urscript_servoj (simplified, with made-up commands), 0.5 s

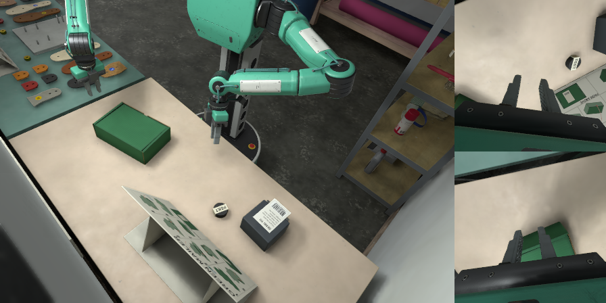R joints 105 40 -122 93 101 -68 -29, 627 -259 148, -1 -1 -100, -97 23 1, 27. L joints 94 54 -106 119 66 -80 26, 550 273 158, 28 16 -95, 65 70 31, 32. Torso joints 668. Base. Camera 1210 637 987, -58 -27 -76, -53 84 11
right: servoj([1.8270, 0.7051, -2.1310, 1.6256, 1.7551, -1.1866, -0.5057])
right: rq_move(193)
left: servoj([1.6357, 0.9369, -1.8516, 2.0856, 1.1562, -1.3999, 0.4535])
left: rq_move(181)
set_torso([0.668])
set_base([0.000, 0.000, 0.0000])

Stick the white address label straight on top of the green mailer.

right: servoj([1.7880, 0.6479, -2.1074, 1.5810, 1.7502, -1.1855, -0.7524])
left: servoj([1.6083, 1.1998, -1.9373, 2.1950, 0.7464, -1.2627, 0.2098])
set_torso([0.672])
set_base([0.000, 0.000, 0.0004])
